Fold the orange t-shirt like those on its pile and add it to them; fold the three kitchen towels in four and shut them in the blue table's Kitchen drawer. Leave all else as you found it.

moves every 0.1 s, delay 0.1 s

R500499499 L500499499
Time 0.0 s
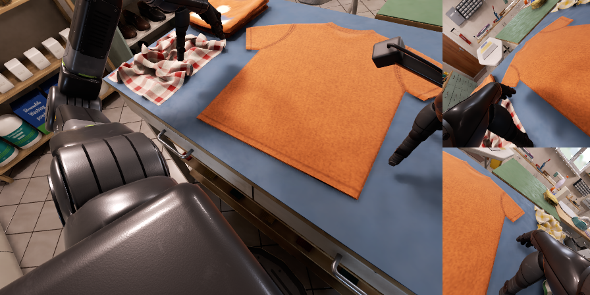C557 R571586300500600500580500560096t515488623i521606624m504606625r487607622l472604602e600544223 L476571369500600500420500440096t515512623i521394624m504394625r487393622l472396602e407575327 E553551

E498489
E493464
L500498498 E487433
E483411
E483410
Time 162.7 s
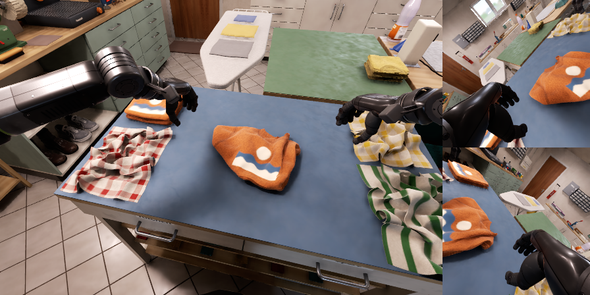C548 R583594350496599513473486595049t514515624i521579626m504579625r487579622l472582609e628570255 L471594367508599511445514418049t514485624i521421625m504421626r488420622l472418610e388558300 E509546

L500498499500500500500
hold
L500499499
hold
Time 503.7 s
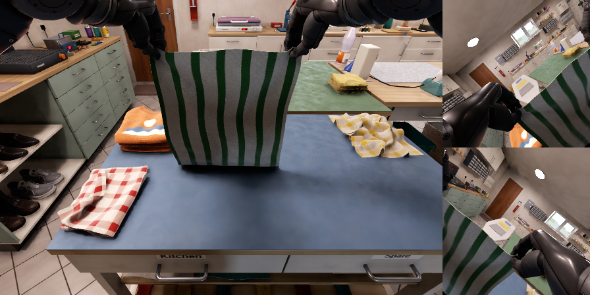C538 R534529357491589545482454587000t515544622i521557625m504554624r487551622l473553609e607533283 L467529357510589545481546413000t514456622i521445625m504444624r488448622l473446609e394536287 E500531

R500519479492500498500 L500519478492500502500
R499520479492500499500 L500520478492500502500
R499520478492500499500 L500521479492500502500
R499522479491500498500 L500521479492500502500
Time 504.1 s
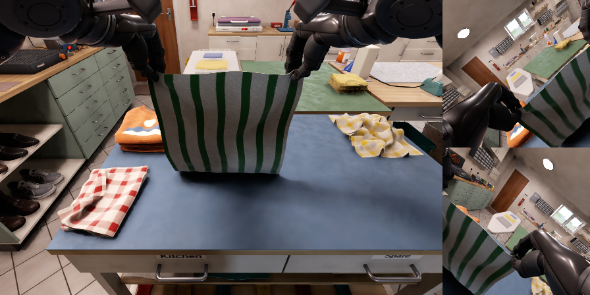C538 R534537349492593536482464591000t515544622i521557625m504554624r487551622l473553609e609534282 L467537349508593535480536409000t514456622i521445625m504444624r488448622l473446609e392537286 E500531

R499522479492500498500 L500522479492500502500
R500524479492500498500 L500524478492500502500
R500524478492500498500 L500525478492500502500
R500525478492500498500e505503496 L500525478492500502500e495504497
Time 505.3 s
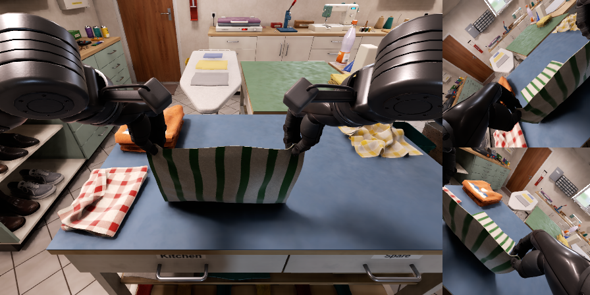C538 R534562328498599511480489597000t515544622i521557625m504554624r487551622l473553609e614540280 L467562329502599511479511403000t514456622i521445625m504444624r488448622l473446609e387543284 E500531

hold
hold
hold
hold
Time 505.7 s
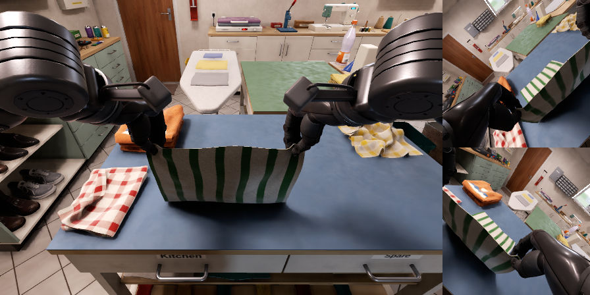C538 R534562328498599511480489597000t515544622i521557625m504554624r487551622l473553609e614539280 L467562329502599510479510403000t514456622i521445625m504444624r488448622l473446609e387543284 E500531

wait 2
E500501
E500512
E500535
E500559
E500569
E500556
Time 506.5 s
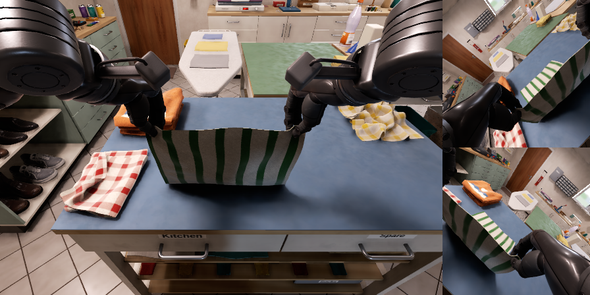C546 R534559330498599511480489597000t515544622i521557625m504554624r487551622l473553609e614536281 L467559330502599510479510403000t514456622i521445625m504444624r488448622l473446609e387540285 E500540

hold
hold
hold
hold
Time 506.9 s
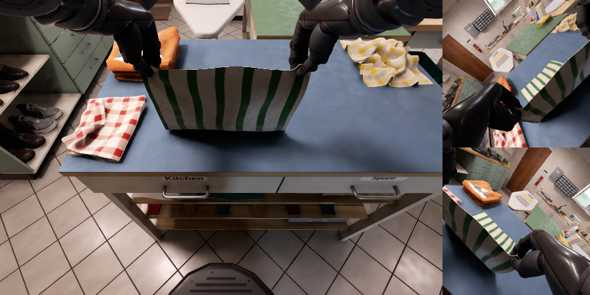C555 R534556332498599511480489597000t515544622i521557625m504554624r487551622l473553609e614533283 L467556332502599510479510403000t514456622i521445625m504444624r488448622l473446609e387537287 E500548

hold
hold
R501501510498500500500 L501501511499500500500
R502503521497500499500 L502502522498500501500
R502505529497500499500 L503505529497500501500
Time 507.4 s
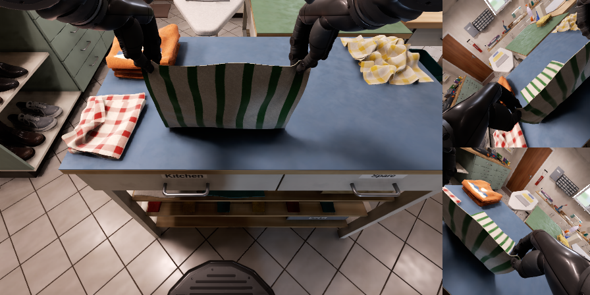C555 R534557336498600509480491598000t515544622i521557625m504554624r487551622l473553609e613534284 L468557336502600509479509403000t514456622i521445625m504444624r488448622l473446609e389537289 E500549

R502505529497500499500 L503505529497500501500
R502505527497500499500 L502505527497500500500
R502505524497500500500 L502505525497500500500
R501506523498500500500 L502507523
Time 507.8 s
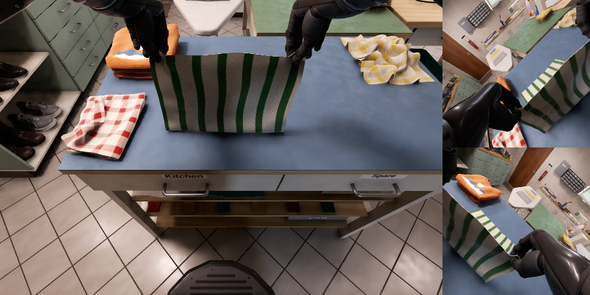C555 R535559346499600504480496598000t515544622i521557625m504554624r487551622l473553609e609535288 L469559347501600504478504402000t514456622i521445625m504444624r488448622l473446609e393539293 E500549

R502508523 L501508523499500501500
R501509522 L501509522
R502510522500500500500e493503506 L501510522e509503507
R501511522 L502511521500500500500e508503506
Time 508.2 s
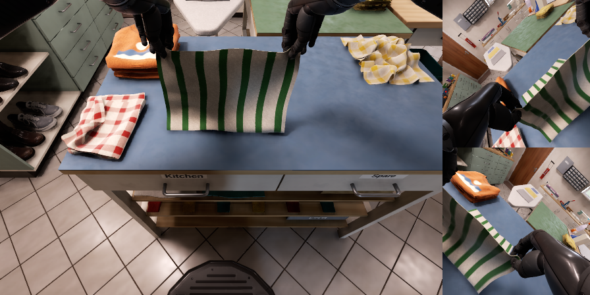C555 R536563355499600502480498598000t515544622i521557625m504554624r487551622l473553609e606537291 L469563356500600502478502402000t514456622i521445625m504444624r488448622l473446609e397540296 E500549

R501511521499500500500 L501511521499500500500
R501513521 L501513521
R501513521 L501514521499500500500
R502515521500500499500 L501515521
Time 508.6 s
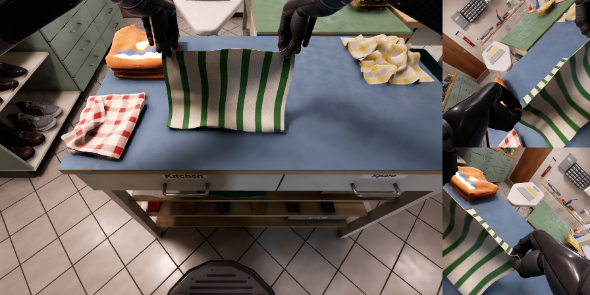C555 R536568364499600501480499598000t515544622i521557625m504554624r487551622l473553609e603540293 L470568364500600501478501402000t514456622i521445625m504444624r488448622l473446609e400542298 E500549

R502515520499500499500 L501515521
R501517519 L501516520500500500500
R501518519 L500518519499500500500
R500519519500501500500 L500518519
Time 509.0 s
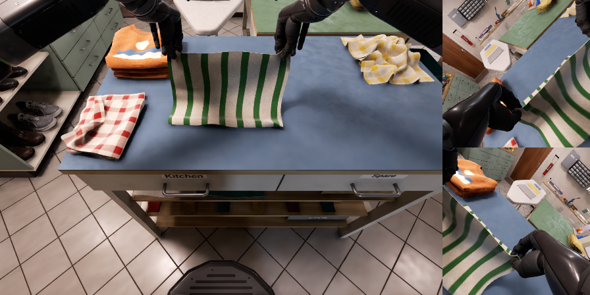C555 R537575372500600499480501598000t515544622i521557625m504554624r487551622l473553609e600543296 L470575373500600499478499402000t514456622i521445625m504444624r488448622l473446609e404546301 E500549

R501519519 L500519518
R501520518499500500500e489507507 L501521518499500501500
R501521517 L500521517
R501521516499500500500 L501522517
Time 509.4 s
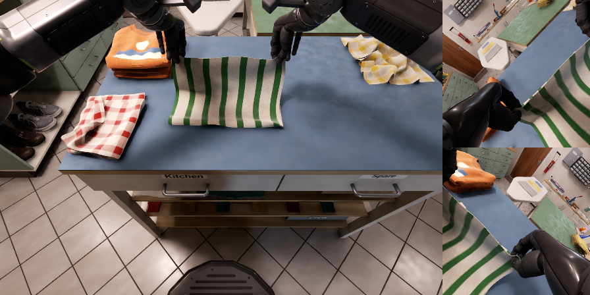C555 R537584380500600498480502598000t515544622i521557625m504554624r487551622l473553609e596546299 L470584380499600498478497402000t514456622i521445625m504444624r488448622l473446609e409549303 E500549

R500524516 L500523516500500500500
R500524516 L500525516
R500525515500500499500 L499525516499500500500
R500525514499500500500 L500526515
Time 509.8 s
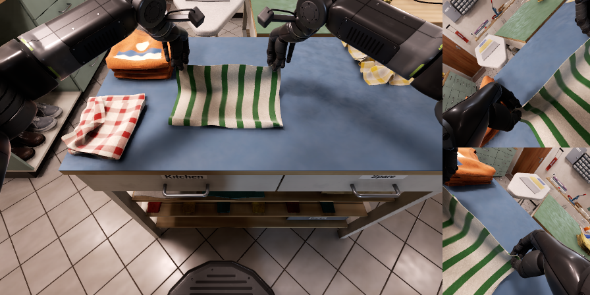C555 R537594386501600497480503598000t515544622i521557625m504554624r487551622l473553609e591551302 L470594387499600496478496403000t514456622i521445625m504444624r488448622l473446609e414554305 E500549

R500526514499500500500 L500526514e514509505
R500527513 L499528513500500500500
R500527512 L499526512499500500500
R500517507500500499500 L500517507
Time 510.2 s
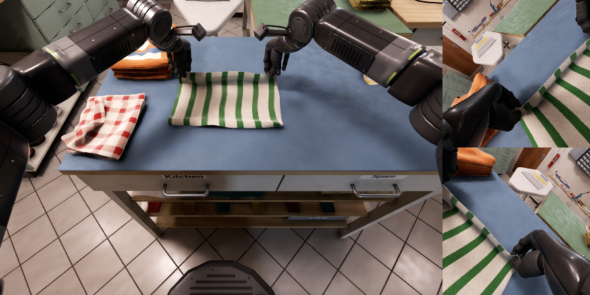C555 R537604391500600495480505598000t515544622i521557625m504554624r487551622l473553609e586556304 L470604393499600495478495403000t515456622i521445625m504444624r488448622l473446609e419558307 E500549

R500507502
hold
hold
hold
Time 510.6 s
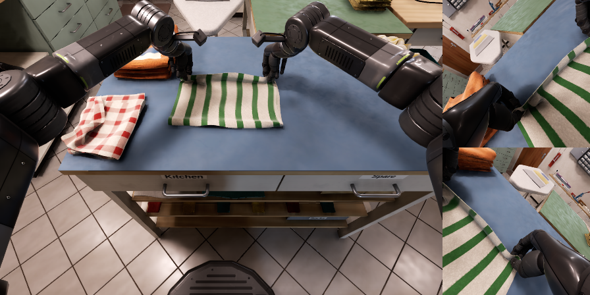C555 R537606392501600495480505598000t515544622i521557625m504554624r487551622l473553609e585557304 L471606393499600495478495403000t515456622i521445625m504444625r488448622l473446609e420559307 E500549

L499500499
hold
R499499500
hold
hold
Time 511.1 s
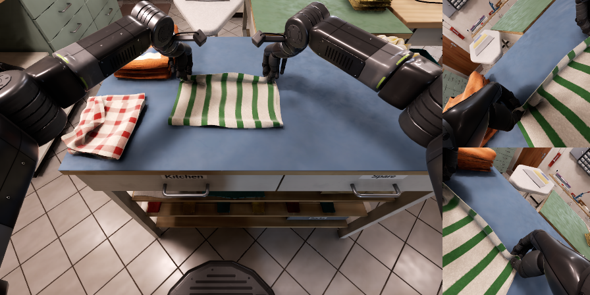C555 R537606393501600495480505598000t515544622i521557625m504554624r487551622l473553609e584557304 L470606393499600495478495403000t515456622i521445625m504444625r488448622l473446609e420559307 E500549

hold
R500499500501500501500m500499500 L500499500501500500500
R500499501t501503499i499495498m500501500r500502500l500502500 L500499502502500500500t501498500i499504499m500501500r500499500l500499500
R500499502502500500500t500496501i499499499m500503501r500505500l500505500 L500499503502500500500t501504502i500499500m500499501r500495500l500495500
R500498503502500500500t500491502i500502500m500504501r500508500l501506500 L501499502502500500500t500510502i500496500m500496500r500492500l500494500
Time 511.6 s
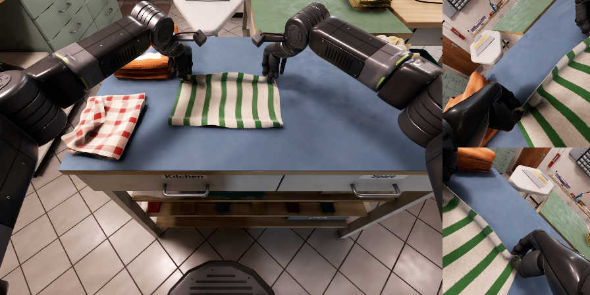C555 R537606393500600496481504598000t515544622i521557625m504555624r487552622l473554609e584557304 L470606394499600496478496403000t514456622i521444625m504444625r488447622l473446609e420559307 E500549

R500498502503500500500t500489502i500504500m500505501r500508500l500506500 L501498502503500500500t501511502i500495500m500495500r500492500l500493500
R500498501t500492501i500503500r500504500l500505500e500498500 Lt500508501i500497500m500498500r500497500l500496500
R500498500502500501500t500494500i500504500m500505500r500505500l499506500 L500497501502500499500t500506500i500495500m500496500r500496500l500494500
R500497501502500501500t500498500i500502500m500502500r500502500l500504500 L501497500502500499500t500503500i500497500l500496500
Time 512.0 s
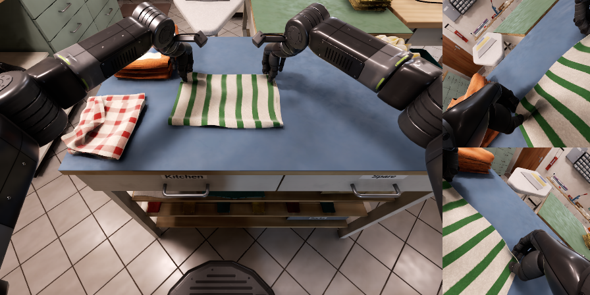C555 R537606394501600499480501598012t515533624i521560625m504560625r487560622l473561609e585557304 L471606395499600499478499402012t515467624i521440625m504440625r488440622l473438609e420559307 E500549

R500497500503500501500t500496500i500505500m500504500r500505500l500505500 L501497501503500499500t500504500i500495500m500495500r500495500l500495500
Ri500503500r500503500
R500497499502500500500t500495500i500505500m500505500r500505500l500505500 L500498499502500500500t500504500i500496500m500496500r500496500l500496500
R500497500502500500500t500497500i500502500m500502500r500502500l500502500 L501497499502500499500r500497500
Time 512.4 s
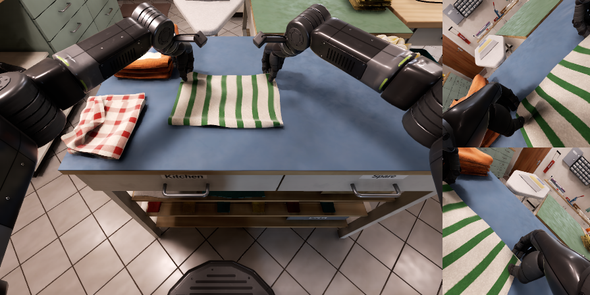C555 R537606395499600502480498598020t515529624i521565625m504565625r487565622l473567609e586557304 L471605396500600502478502402021t515471624i521435625m504435625r488435622l473433609e419560306 E500549

R500494499503500500500t500497500i500503500m500503500r500503500l500503500 L501495498503500499500t500503500i500497500m500497500r500497500l500497500
R500492498503500501500t500498500i500502500m500502500r500502500l500503500 L501492498503500499500t500503500i500497500m500497500r500497500l500497500
R500487497504500501500t500498500i500502500m500503500r500502500 L501487498504500499500
R500484498504500501500t500497500i500502500m500503500r500502500l500503500 L501483498504500499500t500503500i500498500m500498500r500498500l500498500
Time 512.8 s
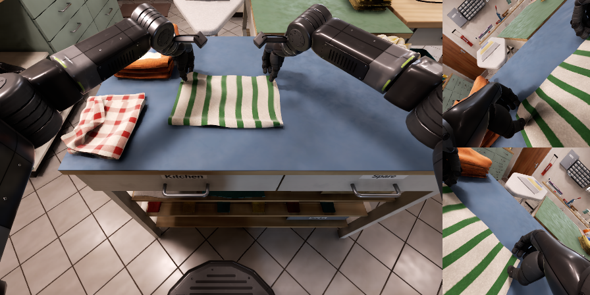C555 R537604395499600505480494598027t515526624i521568625m504568625r487569622l473571609e588557303 L472604396501600505478505403028t515475624i521431625m504431625r488431622l473429609e417559306 E500549

R500481498504500501500i500502500m500502500r500502500 L501481497504500499500
R500481497503500501500r500502500 L502481496503500500500m500499500r500499500l500499500
R499481494502500500500 L502481495502501500500r500499500l500499500
R500480492501500500500t501499500i500501500m500501500 L501480492i500499500m500499500l500499500
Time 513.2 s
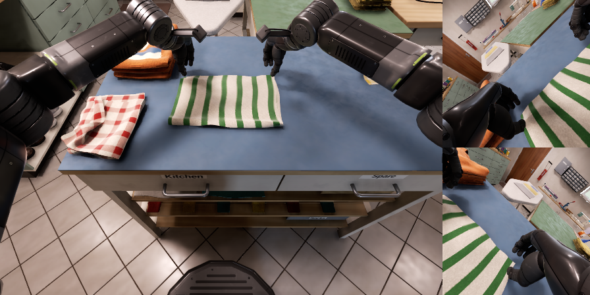C555 R537597395498599510480489598032t514523624i521570625m504570625r487571622l472573609e591554302 L472597395502599510478510403032t515477624i521430625m504430625r488429622l473427609e415557305 E500549

R500479487501499500500 L500479487501501499500e490490497
R501478482501498500500r500501500l500501500e513489493 L499478482t500501500m500499500r500499500l500499500
R500477477501498500500t500499500e516488491 L498477477501501500500
R500475473i500501500m500501500 L498476472501501500500i500499500m500499500l500499500
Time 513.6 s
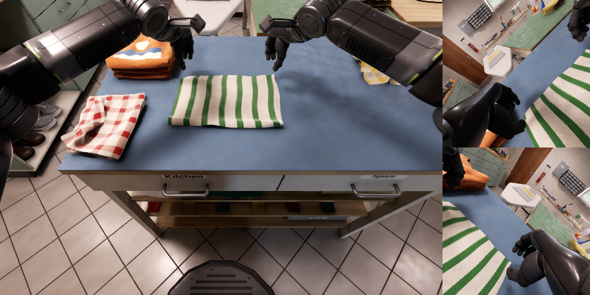C555 R537589389498599512479488597033t515523624i521571625m504571625r487572622l472573609e596550299 L472589390503599511477512403033t515477624i521429625m504429625r488428622l472427609e410553303 E500549

R500476469501499500500 L497475468501501500500
R501474466t500499500r500501500l500501500 L496474466t501501500r500499500l500499500
R501473463501499501500 L496472463501501500500
R501473463500499501500 L496474463
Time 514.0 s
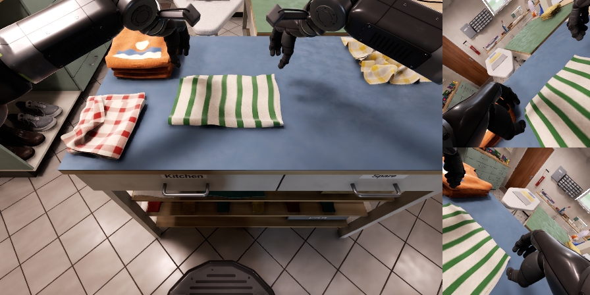C555 R538580378497599514478486597035t515522624i521572625m504572625r487573622l472574609e604547294 L471579378503599513476514404035t515478624i521428625m504428625r488428622l472426609e401550299 E500549

R500482475500499500500 L497482474
R500492489 L499492488e496494497
hold
hold
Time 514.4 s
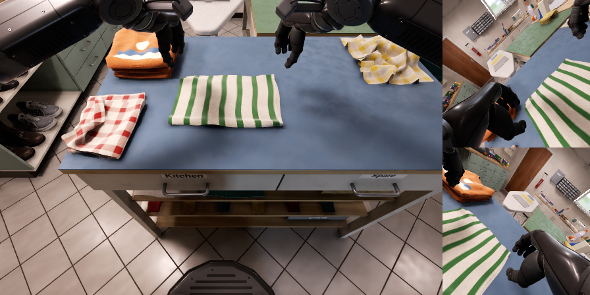C555 R538574370497599514477485596035t515522624i521572625m504572625r487573622l472575609e607545292 L470574370503599514475514404035t515478624i521428625m504428625r488427622l472425609e398547298 E500549

hold
B504500500
B514498499
B528497498
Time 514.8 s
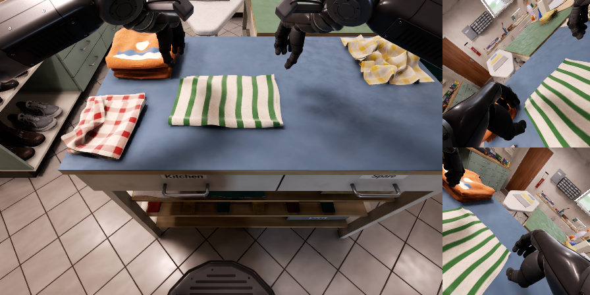C555 R538574370497599514477486596035t515522624i521572625m504572625r487573622l472575609e607545293 L470574371503599514475514404035t515478624i521428625m504428625r488427622l472425609e398547299 E500549

B540495498
B545495498
R500501503 B544495497
B534497497
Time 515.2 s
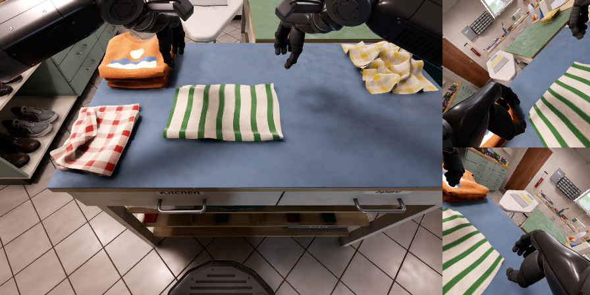C555 R538575370497599514477486596035t515522624i521572625m504572625r487573622l472575609e607545293 L470575371503599513475514404035t515478624i521428625m504428625r488427622l472425609e399547299 E500549

B519498499
hold
hold
hold
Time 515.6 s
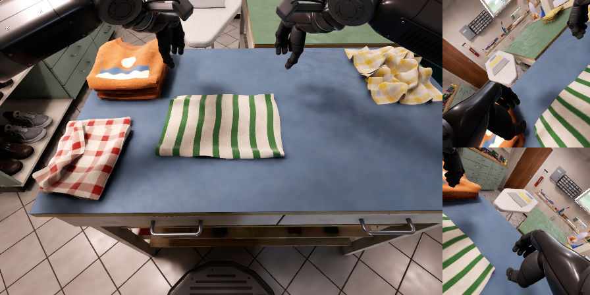C555 R538574369497599514477486596035t515522624i521572625m504572625r487573622l472575609e607545290 L470574369503599514475514404035t515478624i521428625m504428625r488427622l472425609e398547296 E500549

hold
hold
hold
hold
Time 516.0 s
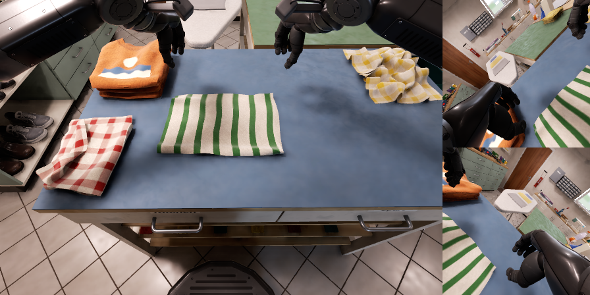C555 R538575370497599514477486596035t515522624i521572625m504572625r487573622l472575609e606545292 L470575371503599513475514404035t515478624i521428625m504428625r488427622l472425609e398547297 E500549

hold
hold
hold
R499499497500499500500i500501500 L500499500500501500500t500501500i500499500m500499500
